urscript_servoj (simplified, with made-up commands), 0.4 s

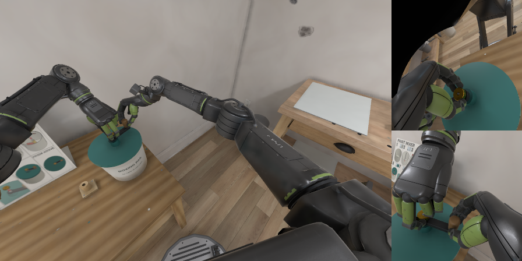R joints 81 0 -75 44 109 -51 -7, 591 156 232, -30 45 -84, 68 72 14, 14, tips 15 32 124, 25 62 125, 6 61 125, -10 43 56, -22 41 51. L joints 87 27 -77 45 115 -111 -108, 538 212 230, 0 -1 -100, 69 72 -1, 21, tips 15 -29 124, 24 -64 125, 6 -65 125, -10 -41 57, -22 -41 51. Torso joints 471. Base. Camera 105 -20 621, 67 -18 -72, -25 -97 0
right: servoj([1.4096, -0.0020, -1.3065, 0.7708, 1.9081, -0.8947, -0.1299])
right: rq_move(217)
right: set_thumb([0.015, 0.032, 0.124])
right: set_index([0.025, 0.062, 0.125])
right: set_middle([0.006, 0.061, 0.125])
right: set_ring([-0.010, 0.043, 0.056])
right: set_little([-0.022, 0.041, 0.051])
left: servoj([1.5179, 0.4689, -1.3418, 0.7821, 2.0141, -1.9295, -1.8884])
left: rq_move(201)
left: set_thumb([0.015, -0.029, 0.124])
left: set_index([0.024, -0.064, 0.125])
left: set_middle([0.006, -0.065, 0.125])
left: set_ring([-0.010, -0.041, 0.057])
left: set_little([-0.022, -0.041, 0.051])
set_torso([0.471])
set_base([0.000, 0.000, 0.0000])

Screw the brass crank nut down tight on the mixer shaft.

right: servoj([1.4127, -0.0047, -1.3052, 0.7673, 1.9093, -0.8971, -0.1300])
right: rq_move(255)
right: set_thumb([0.019, 0.061, 0.111])
right: set_index([0.021, 0.046, 0.118])
right: set_middle([0.005, 0.048, 0.119])
right: set_ring([-0.011, 0.043, 0.055])
right: set_little([-0.021, 0.041, 0.052])
left: servoj([1.5268, 0.5118, -1.3712, 0.8388, 2.0541, -1.8647, -1.7996])
left: rq_move(189)
left: set_thumb([0.015, -0.026, 0.124])
left: set_index([0.024, -0.068, 0.126])
left: set_middle([0.006, -0.068, 0.125])
left: set_ring([-0.009, -0.041, 0.057])
left: set_little([-0.021, -0.041, 0.051])
set_torso([0.470])
set_base([0.000, 0.000, 0.0003])
